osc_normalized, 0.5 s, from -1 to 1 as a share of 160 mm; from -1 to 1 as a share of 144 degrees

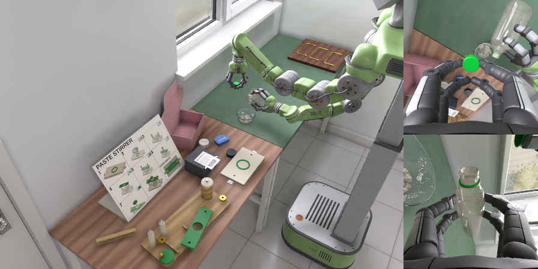R 593 2 118, 98 -18 -5, 2 -15 99, 40, tips 18 -28 146, 18 28 146, -18 28 146, -18 -28 146. L 655 108 231, 0 0 -100, -87 -50 0, 25, tips 18 21 146, 18 -20 146, -18 -7 142, -18 7 142. Base. Camera -59 1509 1275, 41 -62 -67, -83 -56 0

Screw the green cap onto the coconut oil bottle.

[-0.006, 0.031, -0.001, -0.093, -0.017, -0.001, 0.60, 0.000, 0.000, 0.000, 0.000, 0.000, 0.000, 0.000, 0.000, 0.000, 0.000, 0.000, 0.000, 0.000, 0.000, 0.000, 0.000, 0.000, 0.000, 0.85, 0.000, 0.000, 0.000, 0.000, 0.000, 0.000, 0.000, 0.000, 0.000, 0.000, 0.000, 0.000, 0.000, 0.000, 0.000]
